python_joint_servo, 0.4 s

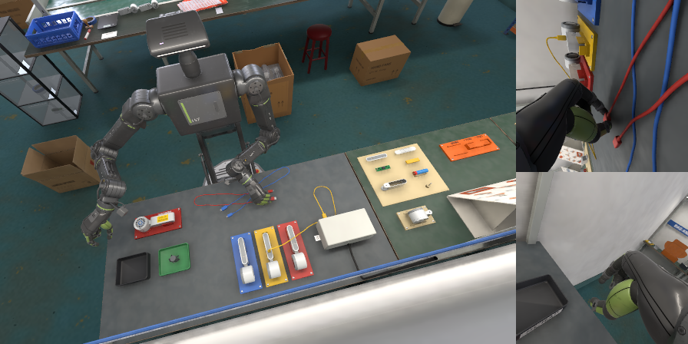R joints 3 57 0 120 5 -89 77, 454 -497 167, 33 -23 -92, 48 -80 36, 16, tips 15 25 124, 15 69 125, 6 43 74, -10 40 66, -22 40 59. L joints 6 11 -43 114 -43 -98 12, 399 175 17, 7 70 -71, -100 10 0, 2, tips 15 -34 124, 17 -60 126, 6 -44 66, -10 -40 58, -21 -41 53. Torso joints 433. Base. Camera 822 94 1043, -49 5 -87, 24 97 -7
right.servo_j([0.054, 0.990, 0.008, 2.100, 0.094, -1.553, 1.346])
right.gripper.move(0.016)
right.move_thumb(0.015, 0.025, 0.124)
right.move_index(0.015, 0.069, 0.125)
right.move_middle(0.006, 0.043, 0.074)
right.move_ring(-0.010, 0.040, 0.066)
right.move_little(-0.022, 0.040, 0.059)
left.servo_j([0.112, 0.190, -0.758, 1.987, -0.751, -1.705, 0.202])
left.gripper.move(0.002)
left.move_thumb(0.015, -0.034, 0.124)
left.move_index(0.017, -0.060, 0.126)
left.move_middle(0.006, -0.044, 0.066)
left.move_ring(-0.010, -0.040, 0.058)
left.move_little(-0.021, -0.041, 0.053)
torso.move(0.433)
base.move(0.000, 0.000, 0.000)

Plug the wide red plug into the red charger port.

right.servo_j([0.053, 0.991, 0.009, 2.099, 0.094, -1.552, 1.346])
right.gripper.move(0.015)
right.move_index(0.015, 0.068, 0.125)
right.move_little(-0.021, 0.040, 0.059)
left.servo_j([0.143, 0.174, -0.745, 2.056, -0.745, -1.772, 0.122])
left.gripper.move(0.000)
left.move_thumb(0.016, -0.041, 0.122)
left.move_index(0.017, -0.049, 0.123)
left.move_middle(0.006, -0.045, 0.063)
left.move_ring(-0.010, -0.042, 0.057)
left.move_little(-0.021, -0.042, 0.051)
